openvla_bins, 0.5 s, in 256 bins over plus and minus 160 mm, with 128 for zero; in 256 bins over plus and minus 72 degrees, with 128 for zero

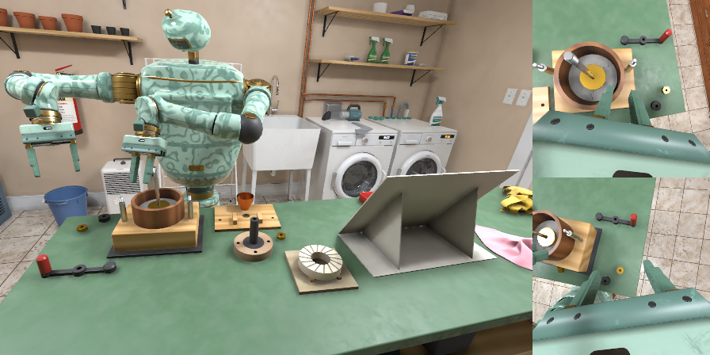R -557 -21 731, 24 97 -3, -81 18 -56, 76. L -361 4 782, -10 99 -12, -99 -9 8, 28. Base. Camera 493, 6 -92 -39

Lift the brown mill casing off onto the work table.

128 128 128 128 128 128 175 124 165 123 128 129 128 65 128 128 128
